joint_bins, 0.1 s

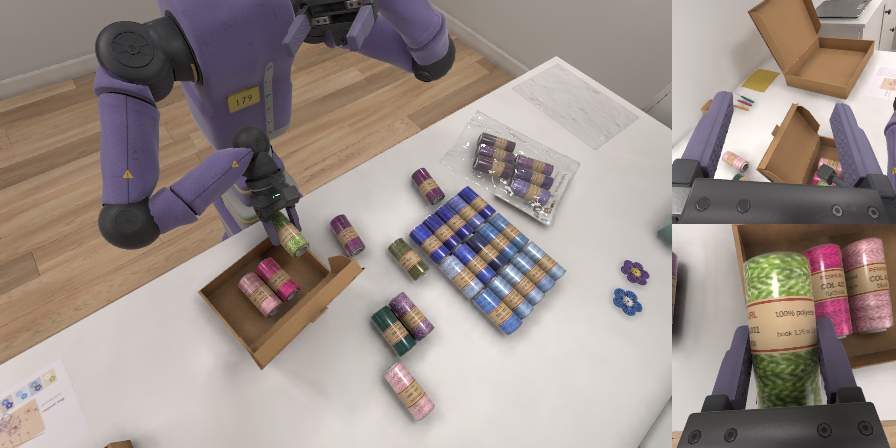R joints 65 37 -93 142 18 -107 -93, 311 -78 103, 64 -7 -77, 8 -98 16, 42. L joints 84 35 -27 140 -114 71 23, 305 -3 463, 57 -82 -7, -78 -51 -35, 68. Torso joints 309. Camera 587 -216 678, -36 35 -87, 60 80 8

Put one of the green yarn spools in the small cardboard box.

130 153 128 129 130 151 117 120 128 128 128 128 128 128 128 255 128
